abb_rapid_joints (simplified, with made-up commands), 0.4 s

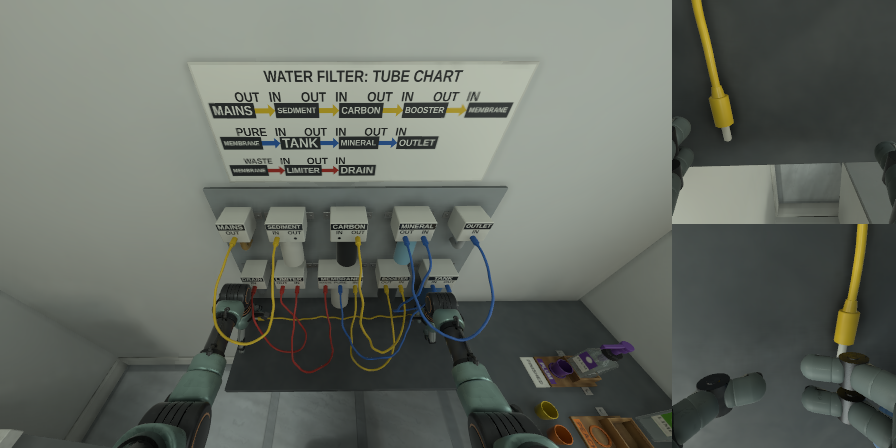R joints 13 8 67 4 -70 -8, 516 -324 25, 17 -8 -98, 98 11 16, 22, tips 0 -20 129, 12 19 131, -12 19 131. L joints 15 7 68 2 -80 -8, 504 312 40, 4 8 -100, -99 11 -3, 126, tips 0 75 145, 12 -73 146, -12 -74 146. Torso joints 891. Base. Head 0 41. Camera 137 -1 861, 75 0 -66, 0 -100 0
T_ROB_R: MoveAbsJ [12.8,8.3,67.5,4.1,-70.3,-8.3], v10, fine, tool0;
T_ROB_R: g_MoveTo 21.5;
T_ROB_R: Set_thumb [0.0,-20.0,129.4];
T_ROB_R: Set_index [11.5,18.6,130.9];
T_ROB_R: Set_middle [-11.5,18.6,130.8];
T_ROB_L: MoveAbsJ [15.4,6.8,67.5,1.9,-80.3,-8.1], v10, fine, tool0;
T_ROB_L: g_MoveTo 126.1;
T_ROB_L: Set_thumb [0.0,74.6,145.3];
T_ROB_L: Set_index [11.5,-73.5,146.4];
T_ROB_L: Set_middle [-11.5,-73.7,146.4];
Set_torso [891.2];
Set_base [0.0,0.0,0.0];
Set_head [0.0,40.9];

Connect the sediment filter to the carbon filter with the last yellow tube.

T_ROB_R: MoveAbsJ [19.9,4.1,58.3,-2.2,-71.1,-7.0], v100, fine, tool0;
T_ROB_R: g_MoveTo 21.1;
T_ROB_R: Set_thumb [0.0,-20.1,129.4];
T_ROB_R: Set_index [11.5,18.5,131.0];
T_ROB_R: Set_middle [-11.5,18.5,130.9];
T_ROB_L: MoveAbsJ [16.4,4.9,63.3,-0.2,-78.0,-7.5], v60, fine, tool0;
T_ROB_L: Set_thumb [0.0,73.9,145.5];
T_ROB_L: Set_index [11.5,-73.3,146.3];
T_ROB_L: Set_middle [-11.5,-73.7,146.5];
Set_base [0.0,0.1,0.0];
Set_head [0.1,41.0];
